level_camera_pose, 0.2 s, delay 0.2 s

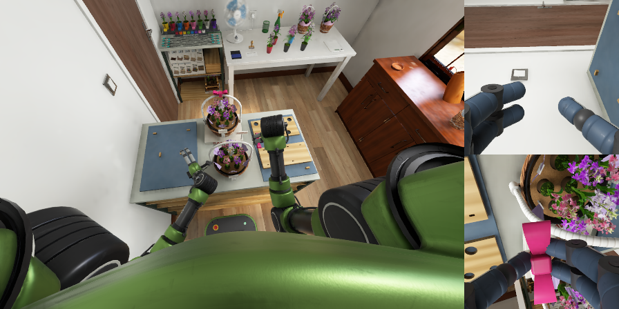R 131 658 406, -34 90 27, -94 -29 -20, 11, tips 0 -16 144, 12 11 146, -12 14 146. L -240 708 359, -56 4 82, -7 99 -9, 30, tips 0 24 146, 12 -23 147, -12 -23 147. Base. Camera 963, 0 89 45, 100 0 0
R533665351466590527406471480011t500500500i500500500m500500500 L440677340444504582493599491030t500500500i500500500m500500500 B500500500

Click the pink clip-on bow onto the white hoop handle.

R518654351472595511429487430000t500523490i500479488m500479490
